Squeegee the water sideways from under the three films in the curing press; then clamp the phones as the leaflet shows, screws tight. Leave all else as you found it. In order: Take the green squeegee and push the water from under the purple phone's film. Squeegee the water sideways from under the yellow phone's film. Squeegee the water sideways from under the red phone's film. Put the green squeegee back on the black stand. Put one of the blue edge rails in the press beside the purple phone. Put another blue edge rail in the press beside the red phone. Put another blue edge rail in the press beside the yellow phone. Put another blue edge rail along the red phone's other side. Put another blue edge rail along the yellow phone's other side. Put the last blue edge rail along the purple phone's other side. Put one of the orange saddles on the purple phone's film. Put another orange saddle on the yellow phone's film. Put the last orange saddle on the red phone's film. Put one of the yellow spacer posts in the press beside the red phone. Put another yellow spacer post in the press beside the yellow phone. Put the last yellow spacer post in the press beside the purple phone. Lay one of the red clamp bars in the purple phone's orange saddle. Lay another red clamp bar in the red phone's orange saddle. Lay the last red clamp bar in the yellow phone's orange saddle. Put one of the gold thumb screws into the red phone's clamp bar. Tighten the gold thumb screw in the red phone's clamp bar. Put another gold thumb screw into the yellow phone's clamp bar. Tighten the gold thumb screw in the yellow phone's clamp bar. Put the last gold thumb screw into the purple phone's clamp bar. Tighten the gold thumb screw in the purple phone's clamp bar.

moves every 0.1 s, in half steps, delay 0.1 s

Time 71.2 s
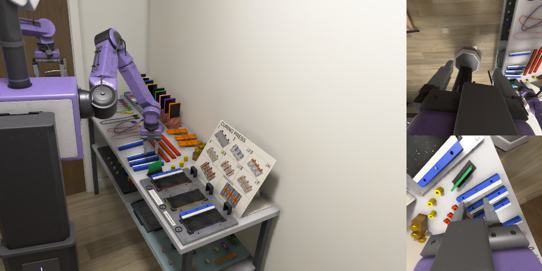C528 R454706591500600500403500474041e410579584 L339633611500600500595500531094e309564534

R442500582500390500500e449516496
R442500582500390500500e454516496
R442500582501390502500e458518496
R441500580500390500500
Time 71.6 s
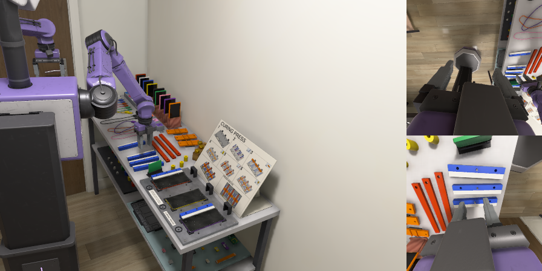C528 R445706604500600500435500424041e402582583 L339633611500600500595500531094e309564534

R441500580500390500500
R443500579500390500500
R446502577500390500500
R449504574500390500500e487522506
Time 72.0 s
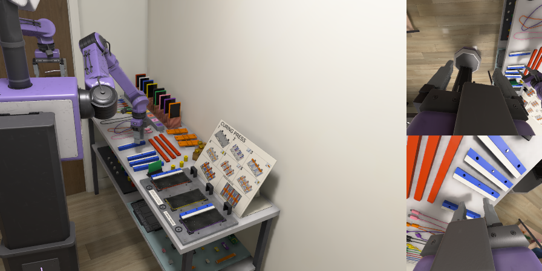C528 R436706616500600499490499401041e398585583 L339633611500600500595500531094e309564534

R453510567501392502500e491524509
R455520562501406502500
R459534558501424502500
R468546544500450500500
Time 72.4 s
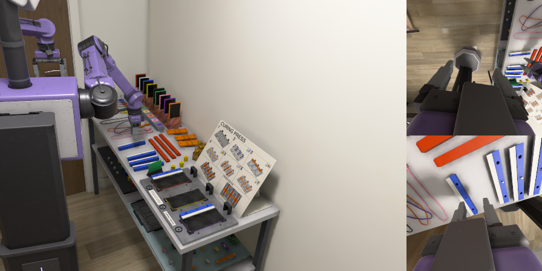C528 R429708627500600499545499411041e397589585 L339633611500600500595500531094e309564534

R479552530
R489542514
hold
hold
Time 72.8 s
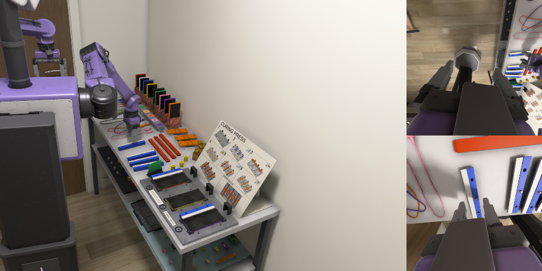C528 R426716632500600499559499419041e397596587 L339633612500600500595500531094e309564534

hold
hold
hold
R501516502
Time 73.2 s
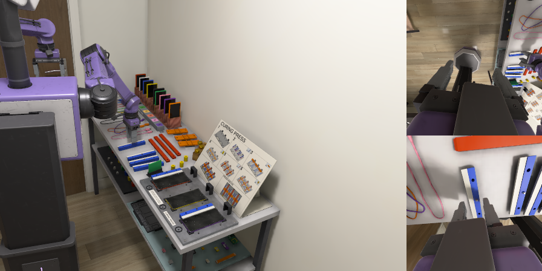C528 R425716632500600499559499419041e397596587 L339633611500600500595500531094e309564534

R501532502
R500546500
R500546500
R500534500
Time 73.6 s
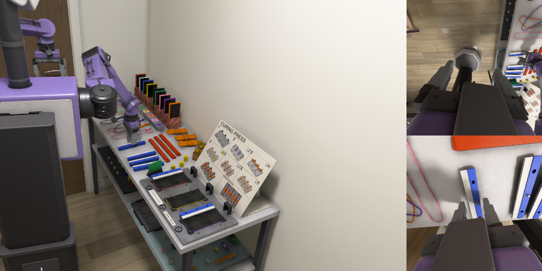C528 R425722632500600499559499419041e398600589 L339633611500600500595500531094e309564534

hold
hold
hold
hold
R500500500500500500460
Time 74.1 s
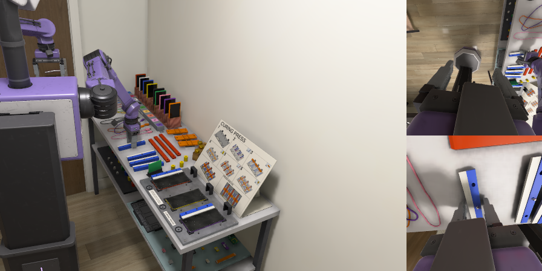C528 R425724632500600499559499419041e399602589 L339633611500600500595500531094e309564534

hold
hold
hold
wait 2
R499478498
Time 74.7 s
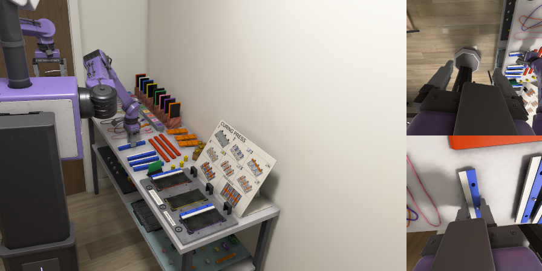C528 R425724632500600499559499419028e399602589 L339633611500600500595500531094e309564534

R499452498e487464486
R500420500e483442479
R501398497e482428471
R509390487e486420467
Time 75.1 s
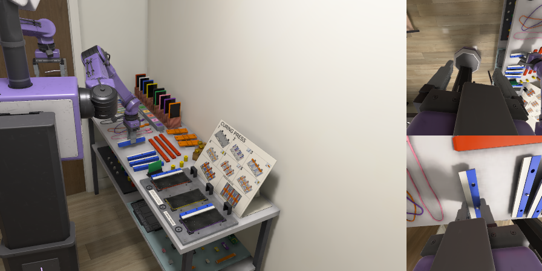C528 R425714632500600500559500419028e397595587 L339633611500600500595500531094e309564534

R518394473500506500500
R534418455500532500500
R546444440498564501500
R559470420498588501500
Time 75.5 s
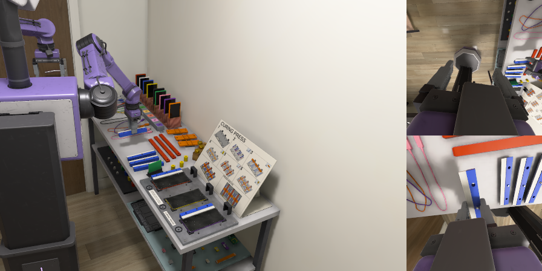C528 R429700627500600500548500412028e396583581 L339633611500600500595500531094e309564534

R570486406498600501500e516468488
R576494396500604500500e522472491
R581498392500606500500e530476497
R582500389499608498500
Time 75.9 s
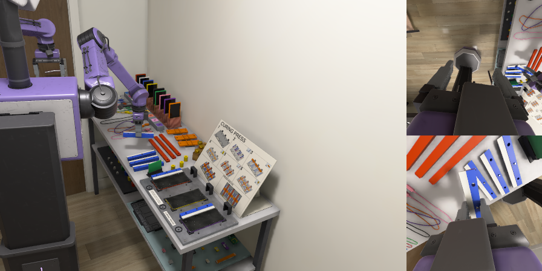C528 R441698611499600500494500400028e400578580 L339633611500600500595500531094e309564534

R582500389499606498500
R581500387497606499500
R582500389500606500500e566482503
R581500387500606500500e572488505
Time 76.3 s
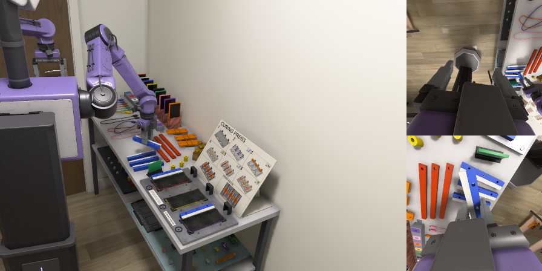C528 R454698594499600500440500420028e409574580 L339633611500600500595500531094e309564534

R582500389500606500500e578492504
R581498387500606500500e584494504
R581500387497606499500
R581500387497606499500
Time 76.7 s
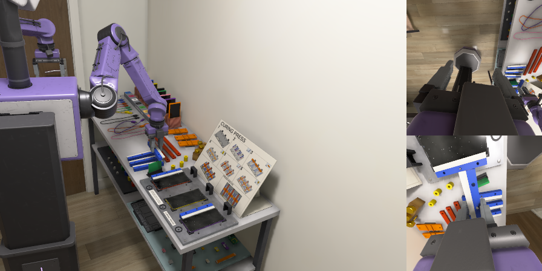C528 R466698577499600501406499466028e422573580 L339633611500600500595500531094e309564534

R582500389497606499500
R582500389500606500500e598510490
R582500389500606500500e597516489
R580500390499606498500
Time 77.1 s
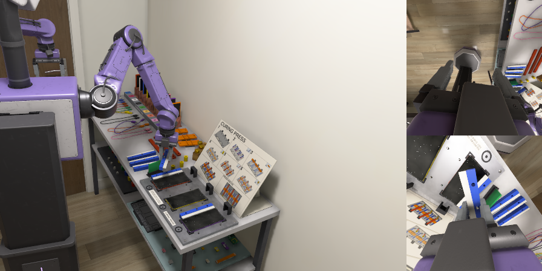C528 R479699559499600501403499524028e438574579 L339633611500600500595500531094e309564534

R577502394499606498500
R571508403499606498500
R561518415499600498500e586532476
R550542429499574498500e585544479
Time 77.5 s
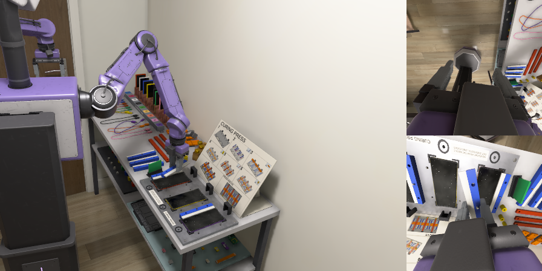C528 R491700544500600501432499573028e453577575 L339633611500600500595500531094e309564534

R539564443
R526574463
R515568480
R505546493500502500500
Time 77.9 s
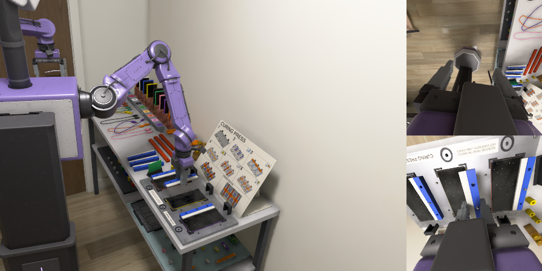C528 R496710536500600500446500584028e465586572 L340633611500600500595500531094e309564534

R501524497
R498508501
hold
hold
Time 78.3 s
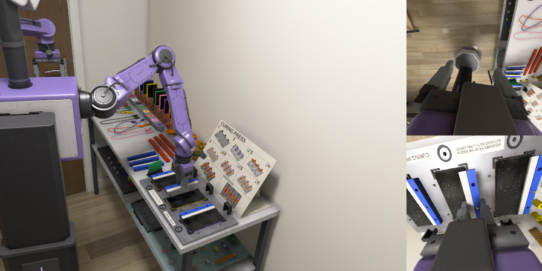C528 R496713536500600500447500585028e467588571 L339633611500600500595500531094e309564534

hold
R500518500
R498532501500502500500
R498540501
R498534501
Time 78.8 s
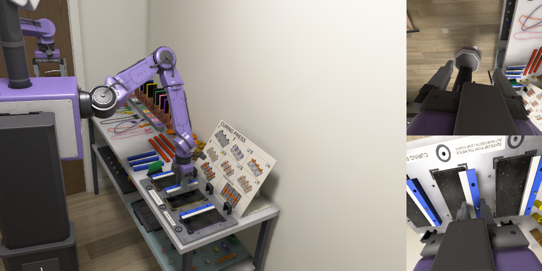C528 R496716536500600500447500585028e470590570 L339633611500600500595500531094e309564534

R500528500500502500500
R500522500
R500514500
hold
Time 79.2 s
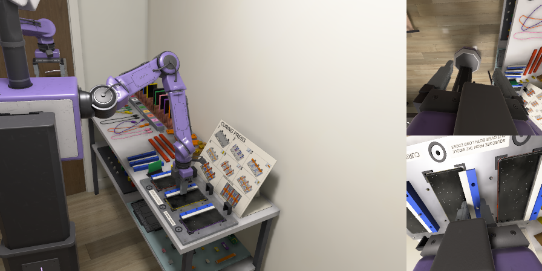C528 R496721536500600500448500585028e472592569 L339633611500600500595500531094e309564534

hold
hold
hold
R498502501500498500510
R498502501500498500508
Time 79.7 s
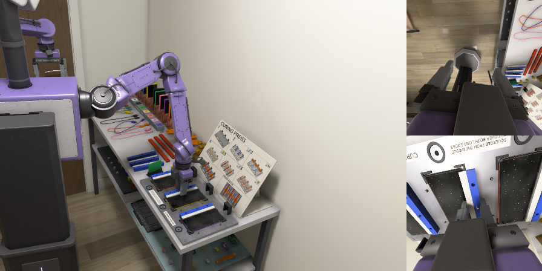C528 R496721536500600500448500586028e472593569 L339633611500600500595500531094e309564534

hold
R500500500500500500500
hold
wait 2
R500476500
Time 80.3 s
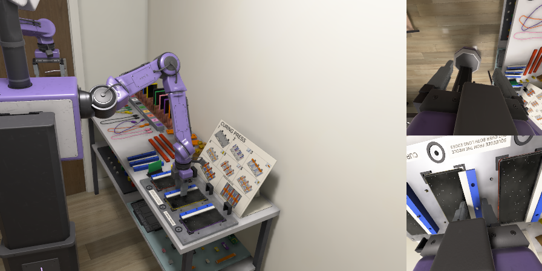C528 R496721536500600500448500585036e472593569 L339633611500600500595500531094e309564534

R499452503
R489426514500496500500e443450525
R479418526500488500505e428442531
R468430540500460500500
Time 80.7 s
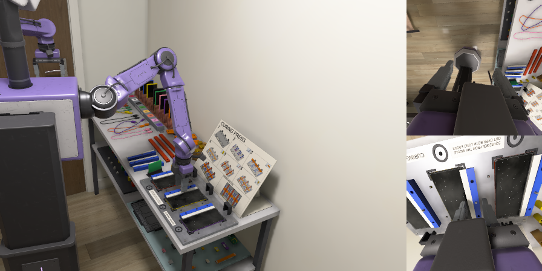C528 R495712538500600500446500584041e466586572 L340633611500600500595500531094e309564534

R460452551500430500500
R452476561498408501500
R446488568498396501500e428480531
R442496577498392501500e425486532
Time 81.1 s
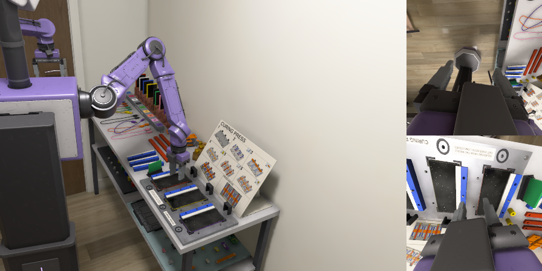C528 R488706547500600500416500555041e454580576 L339633611500600500595500531094e309564534

R437498582500390500500e419488530
R435500585500390500500e418490529
R432500584501392502500e417492525
R435500585501392502500e415494521
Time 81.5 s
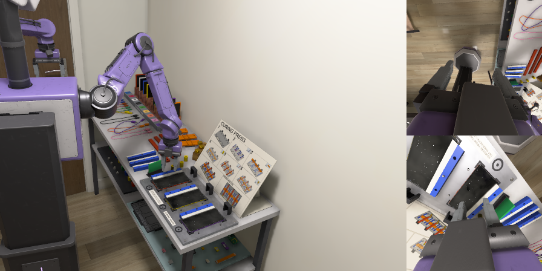C528 R478706560501600500400501498041e441579581 L339633611500600500595500531094e309564534

R435500585501392502500e415496517
R435500585500390500500e413498513
R435500585500390500500e413500509
R435500585500390500500e416502505
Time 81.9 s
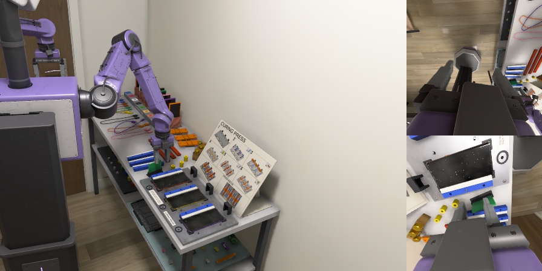C528 R468706574501600500418500442041e427578584 L339633611500600500595500531094e309564534

R435500585501392502500e421504503
R435498585501392502500e422506500
R436500582500392500500e426508498
R436500584500392500500e429510497
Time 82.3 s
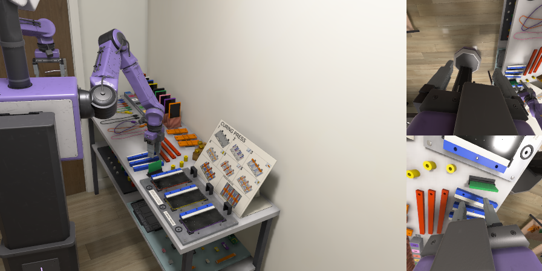C528 R458706587500600500465500406041e415579584 L339633611500600500595500531094e309564534

R436502582500392500500e437512495
R440504578501392502500e447514497
R446510571501394502500
R449522565500406500500
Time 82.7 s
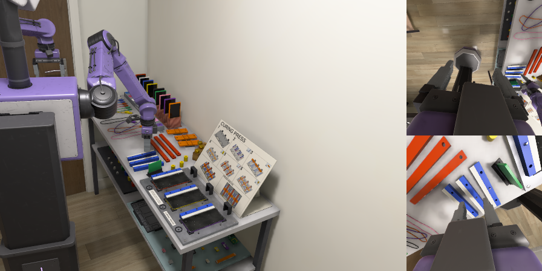C528 R449707600500600500523500403041e405582584 L339633611500600500595500531094e309564534

R453534559500424500500
R465546546500452500500
R476552529
R490542516
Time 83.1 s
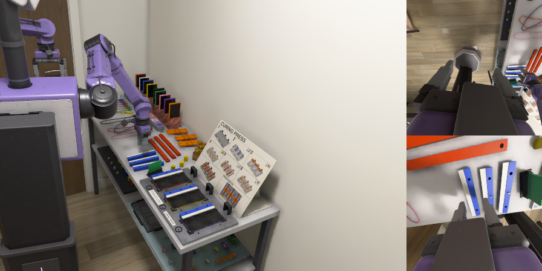C528 R443713608500600500554500416041e403587586 L339633611500600500595500531094e309564534

hold
hold
hold
hold
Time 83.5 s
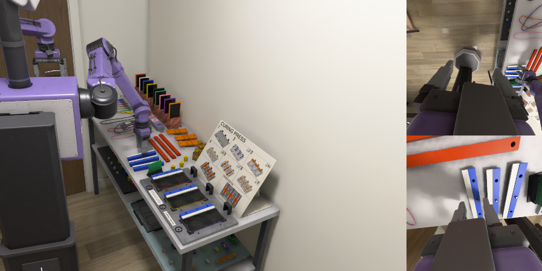C528 R442716608500600500555500416041e404589587 L339633611500600500595500531094e309564534

hold
R499516498500498500496e500514504
R499534498e505526511
R499546498e510536515
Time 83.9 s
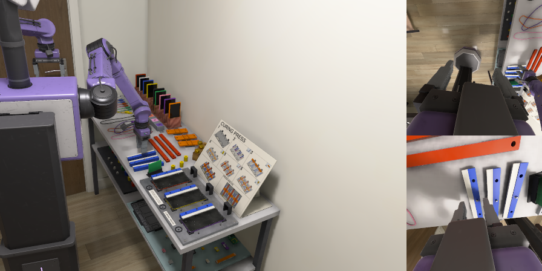C528 R442718608500600500555500417041e404591588 L339633611500600500595500531094e309564534

R500546500e511536514
R499534498
hold
hold
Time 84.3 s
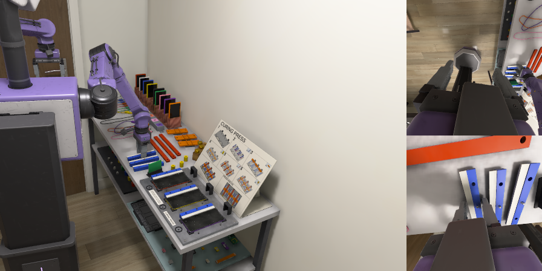C528 R442724608500600500556500417037e406596589 L339633611500600500595500531094e309564534

hold
R500500500
hold
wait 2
R500500500500500500463
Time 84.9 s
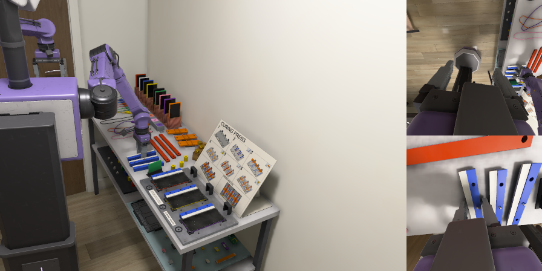C528 R442724608500600500556500417037e406596590 L339633611500600500595500531094e309564534

hold
hold
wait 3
R500476500
R501450497
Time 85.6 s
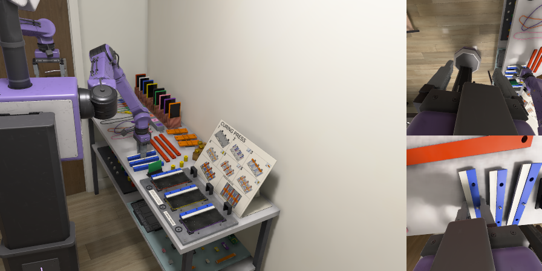C528 R442724608500600500556500417028e406596589 L339633611500600500595500531094e309564534

R504418494
R510402484e479426466
R531408458e495428467
R555426431e521436474
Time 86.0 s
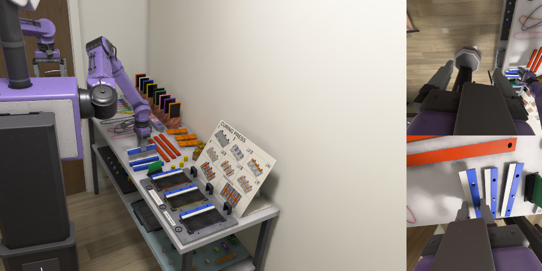C528 R444710606500600500556500417028e403585585 L339633611500600500595500531094e309564534

R579456402e556450488
R594478383e583464497
R602492371e599478503
R602498366e606490502
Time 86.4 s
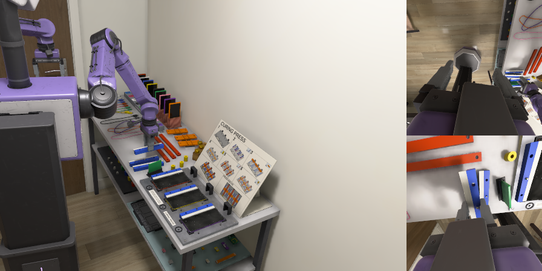C528 R457705590500600500556500417028e414578583 L339633611500600500595500531094e309564534

R601500364e607500501
R601500364e607512501
R603500363e608522499
R603504368e611532495
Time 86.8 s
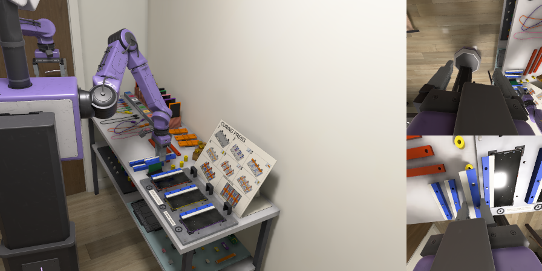C528 R473705569499600500556501417028e432578583 L339633611500600500595500531094e309564534

R597516375e613544494
R587530386e609554491
R564542416
R542548444
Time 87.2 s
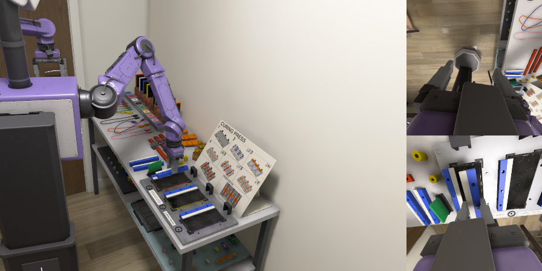C528 R487709551499600500556501417028e449586582 L339633611500600500595500531094e309564534

R520536472
hold
hold
hold
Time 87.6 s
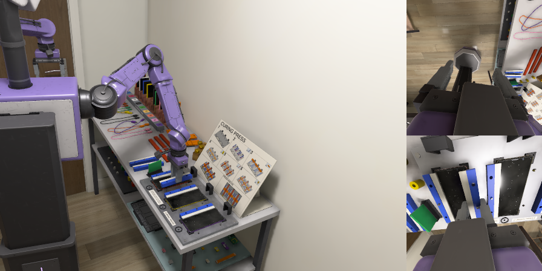C528 R490713547500600500556500417028e454590581 L339633611500600500595500531094e309564534

R500500500
hold
R500504500500502500500
R500518500500506500500
R500532500500510500500
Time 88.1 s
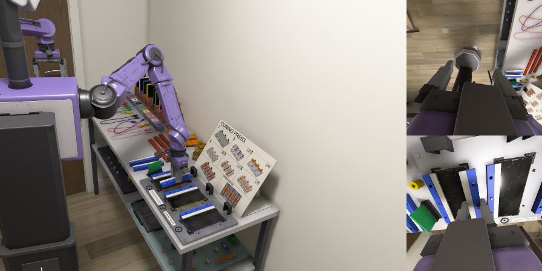C528 R490714547500600500555500417028e455590581 L339633611500600500595500531094e309564534

R500538500
R500534500
R500528500
R500522500
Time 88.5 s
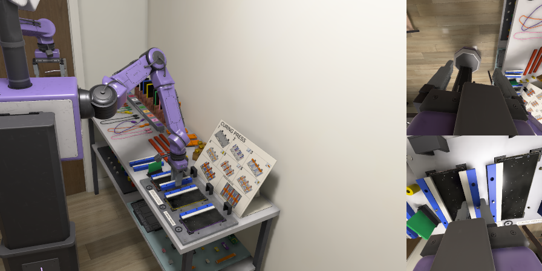C528 R490719547500600500552500414028e459594580 L339633611500600500595500531094e309564534

R500516500
R500508500
hold
hold
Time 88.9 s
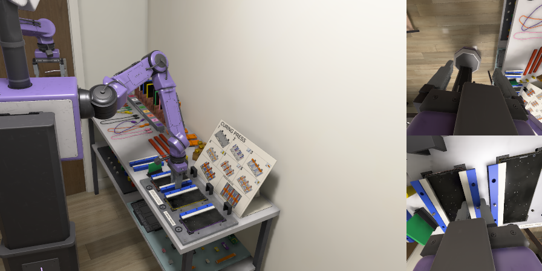C528 R490721547500600500552500414028e460595580 L339633611500600500595500531094e309564534

hold
R500500500
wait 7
R500500500500500500510
R500500500500500500508
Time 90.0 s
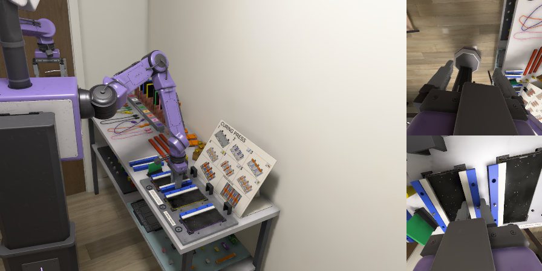C528 R490721547500600500552500415031e460595580 L339633611500600500595500531094e309564534

hold
hold
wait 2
R499478498
R498454501
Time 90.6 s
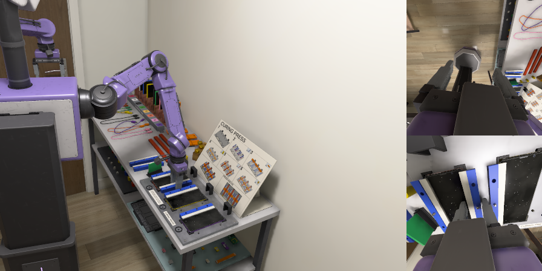C528 R490721547500600500552500415036e459595580 L339633611500600500595500531094e309564534

R490428512
R474418528500500500505
R447428557
R423450584e394438511
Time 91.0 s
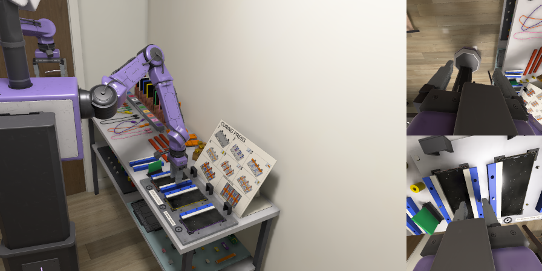C528 R488711550500600500552500414041e450585582 L340633611500600500595500531094e309564534

R407472605e390450511
R397488617e390462507
R393496623e394468502
R389498625e395478500
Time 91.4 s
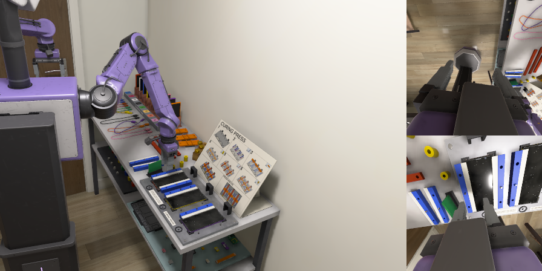C528 R474706566500600500552500414041e433578583 L339633611500600500595500531094e309564534

R389500625e395488500
R390506622e398500501
R401522613e414520506
R414538597e435534512
